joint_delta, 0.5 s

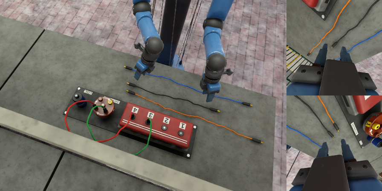R joints -27 15 96 -16 -109 -42, 501 -67 175, 14 -23 -96, 87 -43 23, 40. L joints 4 8 106 -11 -101 -72, 510 293 173, 18 20 -96, -87 -42 -25, 40. Torso joints 787. Base. Camera 975 73 1007, -40 -10 -91, -30 95 3

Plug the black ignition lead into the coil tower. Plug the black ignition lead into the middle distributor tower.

R503498502501501498500 L496500501498499503500 B496558500
